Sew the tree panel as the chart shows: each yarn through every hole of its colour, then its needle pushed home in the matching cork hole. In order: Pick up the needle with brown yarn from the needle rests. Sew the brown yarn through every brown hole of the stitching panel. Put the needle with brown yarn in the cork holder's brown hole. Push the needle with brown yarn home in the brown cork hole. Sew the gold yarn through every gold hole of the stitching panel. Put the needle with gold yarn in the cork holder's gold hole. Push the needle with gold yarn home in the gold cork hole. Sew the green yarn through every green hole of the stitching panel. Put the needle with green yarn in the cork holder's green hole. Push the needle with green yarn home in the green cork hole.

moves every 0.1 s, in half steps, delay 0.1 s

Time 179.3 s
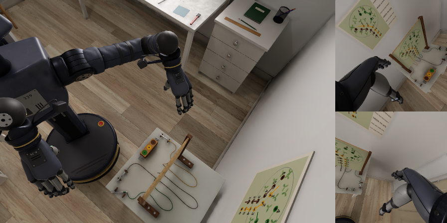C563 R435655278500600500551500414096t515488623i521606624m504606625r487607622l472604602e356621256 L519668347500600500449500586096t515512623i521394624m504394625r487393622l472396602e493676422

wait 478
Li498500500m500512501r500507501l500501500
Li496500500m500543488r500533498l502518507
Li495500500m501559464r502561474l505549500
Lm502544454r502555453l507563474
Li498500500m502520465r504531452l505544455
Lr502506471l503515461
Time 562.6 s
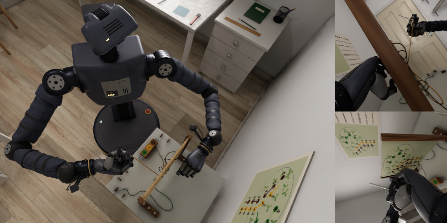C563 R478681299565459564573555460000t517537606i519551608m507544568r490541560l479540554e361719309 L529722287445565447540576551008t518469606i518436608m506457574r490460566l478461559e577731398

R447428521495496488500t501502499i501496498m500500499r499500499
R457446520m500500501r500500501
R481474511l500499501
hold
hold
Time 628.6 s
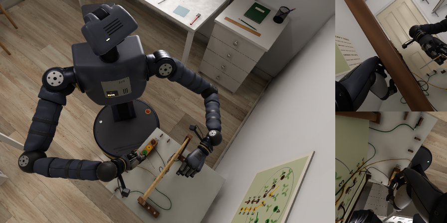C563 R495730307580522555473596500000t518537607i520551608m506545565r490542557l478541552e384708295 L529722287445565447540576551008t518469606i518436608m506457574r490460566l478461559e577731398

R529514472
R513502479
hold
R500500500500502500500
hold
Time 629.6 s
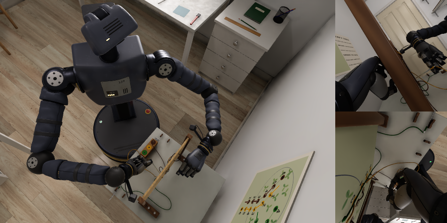C563 R501734302581523554472596501000t518537607i520551608m506545565r490542557l478541552e391710294 L529722287445565447540576551008t518469606i518436608m506457574r490460566l478461559e577731398

hold
hold
hold
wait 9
R502498498494506496500 L493508488506512504500
R504496494490514493500 L485516479511524509500
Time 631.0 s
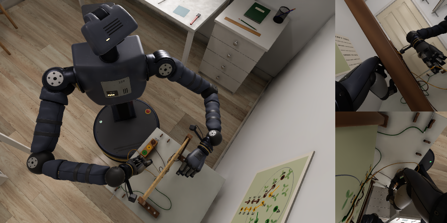C563 R501734302581523553472596501000t518537607i520551608m506545565r490542557l478541552e391710294 L529722287444565448540576551008t518469606i518436608m506457574r490460566l478461559e577731398

R504498492490512493500 L481518473513530511500
R501500490494508494500 L483518475513530511500
R502500492496504498500 L487514479513530511500
R502500492 L487512481515530509500
R504500492 L489508483514530507500
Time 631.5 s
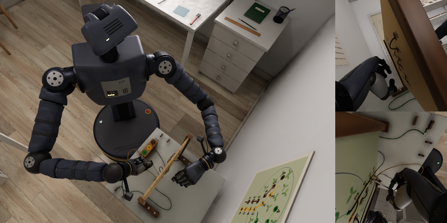C563 R502733300586523545477597496000t518537607i520551608m506545565r490542557l478541552e388710295 L524726282426562473546575548008t518469606i518436608m506457574r490460566l478461559e571735381

R504502492 L489510485514530507500
R505502490 L483518483514528505500
R507502488500504498500 L475528481514524503500
R503502488494514496500 L469534484510514499500
R499504488490524495500 L465536490506506498500e485502483
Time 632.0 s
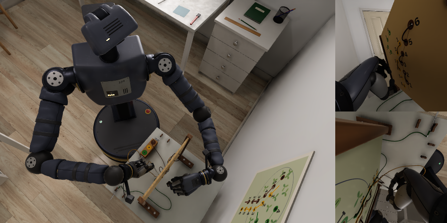C563 R503734297588522543477597496000t518537607i520551608m506545565r490542557l478541552e390710295 L519731278420560501553571545008t518469606i518436608m506457574r490460566l478461559e564732364

R505502488492522494500 L470528498
R513500483498514498500 L480516501
R521500475500506502500 L490510501
R523502473502502504500
R515500485 L500500500
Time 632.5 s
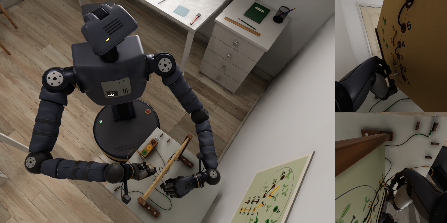C563 R507735291593522530478597495000t518537607i520551608m506545565r490542557l478541552e389710295 L513737277420560503555570546008t518469606i518436608m506457574r490460566l478461559e561733362

R506500496
hold
hold
hold
hold
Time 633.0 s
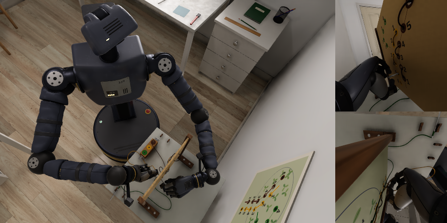C563 R508735290593523530478597495000t518537607i520551608m506545565r490542557l478541552e392710294 L513737277420561503555570546008t518469606i518436608m506457574r490460566l478461559e561733362

hold
hold
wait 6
L500498500t500495500i500505499
L498496500
Li500505500
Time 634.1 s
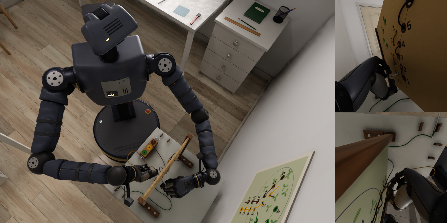C563 R508735290593523530478597495000t518537607i520551608m506545565r490542557l478541552e392710294 L513737277420561503555570546007t518468606i518437608m506457574r490460566l478461559e561733362

L500498500i501505500
Li501505500
Lt500499500i501505500
Lt500498500i500505500
Lt500497500i500504500
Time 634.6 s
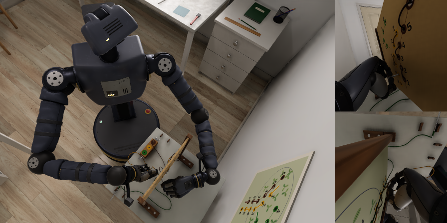C563 R508735290593523530478597495000t518537607i520551608m506545565r490542557l478541552e392710294 L513736277420561503555570546000t518464606i519445608m506457574r490460566l478461559e561733362

Lt500497500
Lt500496500i500501499
Lt500499499i500503498
Lt500497498i501505497m500500497r500500498l501499498
Lr500500497
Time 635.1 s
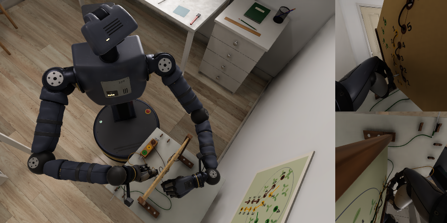C563 R508735290593523530478597495000t518537607i520551608m506545565r490542557l478541552e392710294 L513736277420561503555570546000t517461607i519447609m506457574r490460566l478461559e561733362

Li501505497m500500497l501499497
Lm500500497r500500497
Lm500500497r500500497l500500498
Lm500500497l500500498
Lm500500497r500500497l500500498
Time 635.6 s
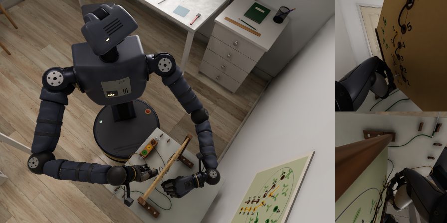C563 R508735290593523530478597495000t518537607i520551608m506545565r490542557l478541552e392710294 L513736277420561503555570546000t517462607i519448608m506456569r490460562l479460556e561733362

hold
Lm500499498r500499498l500499498
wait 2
Rt500503499i500497499 Lm500500499r500499499
Rt500501500i500499500
Rt500499500i500501500
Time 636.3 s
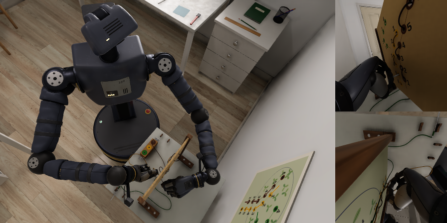C563 R508735290593523530478597495000t518537607i520551608m506545565r490542557l478541552e392710294 L513736277420561503555570546000t517462607i519448608m506455565r490458558l478459553e561733362

Rt500497500i500503500
Rt500495500i500504500 Li501504498
Rt500492501i499511500m500499503r500500502l500500502 Lt501498498i501503498m500500501
Rt500495500m500499505r500498503l500499504 Lm500500502r500500501l500500501
Rt500499499i499507499m500500506r501497504l500499503 Lr500500502
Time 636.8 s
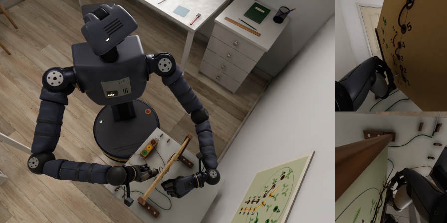C563 R508735290593523530478597495006t518531607i519559608m506544566r490542558l478541553e392710294 L513736277420561503555570546000t518462606i519448608m506456565r490458558l478459553e561733362

Rt500501499m500500506r500499503 Lt500497499i500503499m500500502l501501502
Ri499501500r500500502l501500502
Ri499500500m500500503r500500502
Rr500500502
Rr500500502l500500502 L502500498498498498500
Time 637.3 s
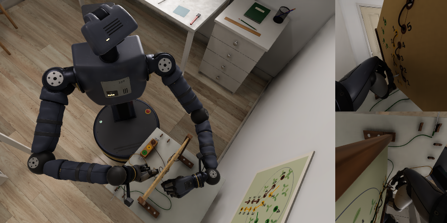C563 R508735290593523530478597495007t518531606i518563608m506544574r490540563l479540557e392710294 L513736277420561503555570546000t517462606i519448609m506456567r490458560l479460555e561733362

Rr500500502 L510498493496492496500
R498498500r500500502 L519498487494486496500
R496498498 L531498480492478494500
R490498497r500500501l501499501 L539500474492474492500
R480498495 L548498467492476494500
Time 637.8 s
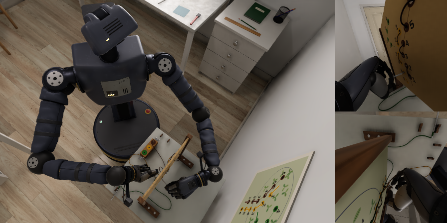C563 R507735290593523530478597495007t518531606i518563608m506544574r490540565l478540559e392709294 L519736273424564490552570549000t518462607i519448609m506456567r490458560l479460555e563733364

R478506493500502498500 L546504470494482496500
R486528495498502496500 L531520478498488498500
R500540500496502494500 L511532489
R514534507496502496500 L496534500500502500500
R525522513 L486528509500504500500
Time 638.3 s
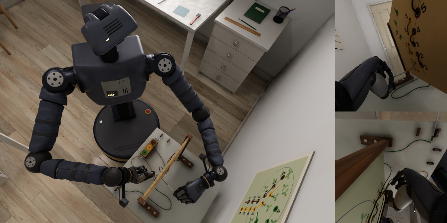C563 R505740289594521528480598494007t518531606i518563608m506544574r490540566l479539560e387712296 L527741267427565479547571552000t517462607i519448609m506456567r490458560l479460555e563733365

R531514516 L485514511500504500500
R529508515 L488504507
R516504507 L494500502500502500500
R504500502
hold
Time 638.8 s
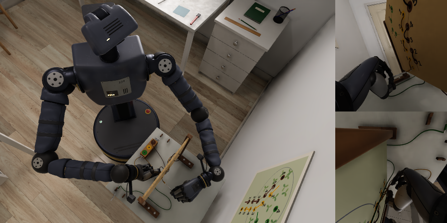C563 R511743292594521528480598493007t518531606i518563608m506544574r490540566l479539560e393715296 L524744269426565481549571551000t517462607i519448609m506456567r490458560l479460555e562735365

L500498500
hold
hold
hold
hold
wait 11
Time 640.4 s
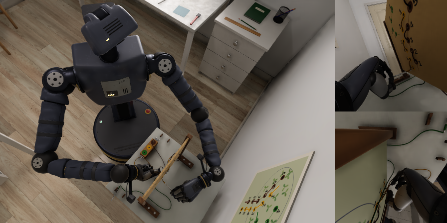C563 R511743292594521528480598493007t518531606i518563608m506544574r490540566l479539560e393715296 L524744269426565481549571551000t517462607i519448609m506456567r490458560l479460555e562735365

hold
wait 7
L496500502502498502500
L490500505504498504500
L488500507
L488500509502502502500
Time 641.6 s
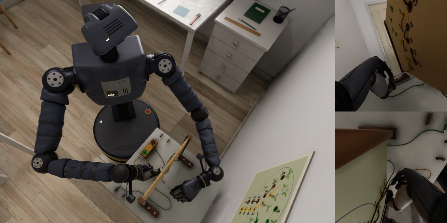C563 R511743292594521528480598493007t518531606i518563608m506544574r490540566l479539560e393715296 L523744269425564482547571553000t517462607i519448609m506456567r490458560l479460555e562736366

L488500509502504500500
L488500509500506500500
hold
L496500502
hold
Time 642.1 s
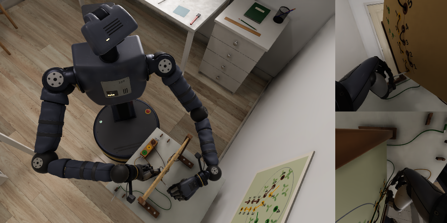C563 R511743292594521528480598493007t518531606i518563608m506544574r490540566l479539560e393715296 L520744271425564484549570552000t517462607i519448609m506456567r490458560l479460555e561736366

hold
hold
hold
hold
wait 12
L489498511502504502500e504496506
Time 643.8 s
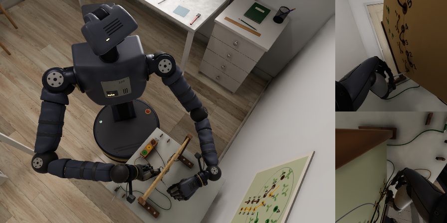C563 R511743292594521528480598493007t518531606i518563608m506544574r490540566l479539560e393715296 L520744271424564484549571551000t517462607i519448609m506456567r490458560l479460555e561736366

L479498519502508502500
L475500523502510502500
R498500500 L475500523502508502500
R490498493500502500500 L483498517502506500500
R483494487500504500500 L490500509
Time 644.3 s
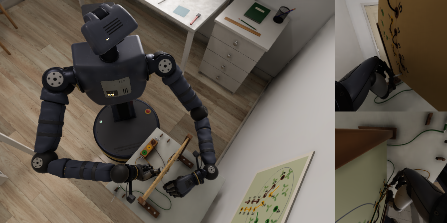C563 R510743292594521528480598493007t518531606i518563608m506544574r490540566l479539560e392714296 L515743276423563490551570550000t517462607i519448609m506456567r490458560l479460555e562737368

R487496491 L496500502500502500500
R496498496
hold
R500500500
hold
